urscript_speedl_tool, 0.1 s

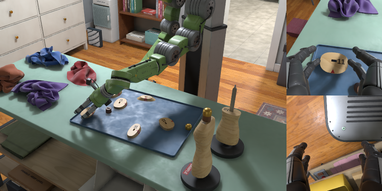R -8 1180 1847, 0 100 0, 51 0 -86, 126, tips 18 -74 147, 18 74 147, -18 74 147, -18 -74 147. L -260 798 1198, -66 71 27, 37 0 93, 87, tips 18 51 147, 18 -51 147, -18 -43 148, -18 44 147. Base. Camera 1627, -1 52 85, 100 1 0

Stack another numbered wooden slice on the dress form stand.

speedl(in_tool([0.000, 0.000, 0.000, 0.00, 0.00, 0.00]), a=5) # right
rq_move(0) # right
set_thumb([0.000, 0.000, 0.000]) # right
set_index([0.000, 0.000, 0.000]) # right
set_middle([0.000, 0.000, 0.000]) # right
set_ring([0.000, 0.000, 0.000]) # right
speedl(in_tool([-0.019, 0.084, -0.187, 0.21, 0.01, -0.18]), a=5) # left
rq_move(80) # left
set_thumb([0.000, 0.000, 0.000]) # left
set_index([0.000, 0.000, 0.000]) # left
set_middle([0.000, 0.000, 0.000]) # left
set_ring([0.000, 0.000, 0.000]) # left
set_base([0.000, 0.000, 0.00])
